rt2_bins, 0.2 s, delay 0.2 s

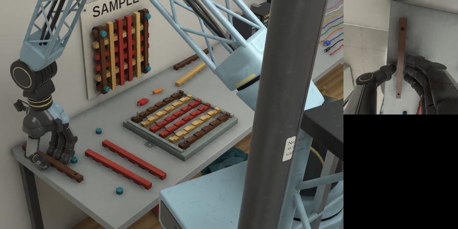R 635 328 865, 2 -3 -100, 44 -90 4, 20, tips 0 -23 176, 30 20 178, 0 21 178, -30 20 178. Camera -377 513 1676, 73 -40 -56, -47 -88 2

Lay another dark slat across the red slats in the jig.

0 128 128 128 128 128 128 255 128 129 128 128 127 128 128 126 128 128 127 128
